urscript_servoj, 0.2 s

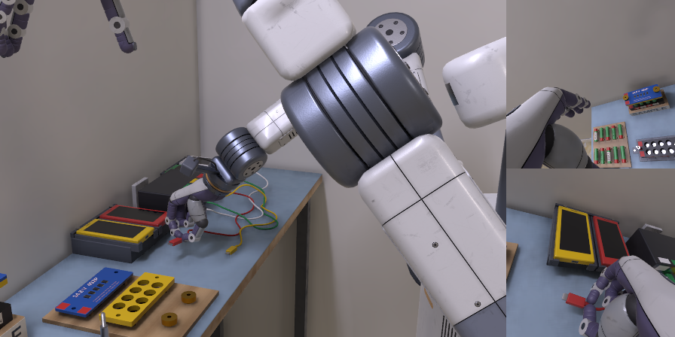R joints 2 133 -23 121 74 -33 98, 461 -482 830, 16 15 -98, 69 -72 0, 0, tips 17 36 106, 19 52 108, 7 44 65, -10 42 58, -21 41 52. L joints 143 -13 -85 21 94 -105 35, 529 -50 1260, 0 0 -100, -100 0 0, 96, tips 15 12 123, 21 -106 124, 4 -106 125, -13 -107 122, -28 -104 102. Torso joints 467. Base. Camera 364 593 1337, -3 -95 -32, -100 4 0
servoj([0.0319, 2.3158, -0.4053, 2.1193, 1.2923, -0.5838, 1.7107]) # right
rq_move(255) # right
set_thumb([0.017, 0.036, 0.106]) # right
set_index([0.019, 0.052, 0.108]) # right
set_middle([0.007, 0.044, 0.065]) # right
set_ring([-0.010, 0.042, 0.058]) # right
set_little([-0.021, 0.041, 0.052]) # right
servoj([2.4969, -0.2344, -1.4825, 0.3583, 1.6478, -1.8335, 0.6154]) # left
rq_move(0) # left
set_thumb([0.015, 0.012, 0.123]) # left
set_index([0.021, -0.106, 0.124]) # left
set_middle([0.004, -0.106, 0.125]) # left
set_ring([-0.013, -0.107, 0.122]) # left
set_little([-0.028, -0.104, 0.102]) # left
set_torso([0.467])
set_base([0.000, 0.000, 0.0000])

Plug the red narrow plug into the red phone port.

servoj([0.0174, 2.2992, -0.3549, 2.1311, 1.2517, -0.7343, 1.8985]) # right
rq_move(254) # right
set_thumb([0.018, 0.040, 0.105]) # right
set_index([0.020, 0.048, 0.106]) # right
set_middle([0.007, 0.045, 0.065]) # right
set_ring([-0.010, 0.043, 0.058]) # right
servoj([2.4975, -0.2382, -1.4829, 0.3514, 1.6472, -1.8339, 0.6123]) # left
set_base([0.000, 0.000, 0.0005])
